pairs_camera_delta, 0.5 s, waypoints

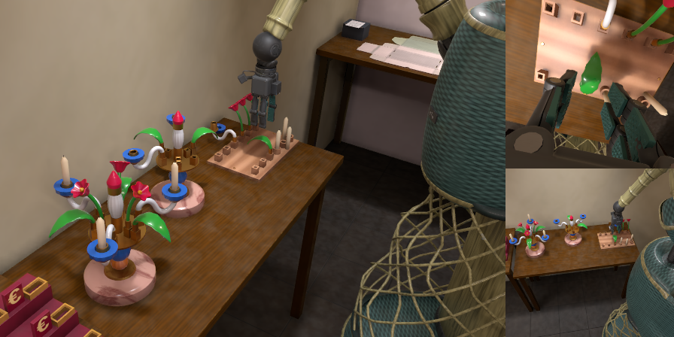R 31 -159 1674, -5 86 51, 47 -43 77, 46. Base. Camera 885, 8 -85 -53

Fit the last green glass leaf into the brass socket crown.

position x=-2 y=+64 z=+39 rotation rx=-0.8 ry=-0.7 rz=+0.0 grip=-5 | base forward=+0 left=+0 turn_left=+0.0
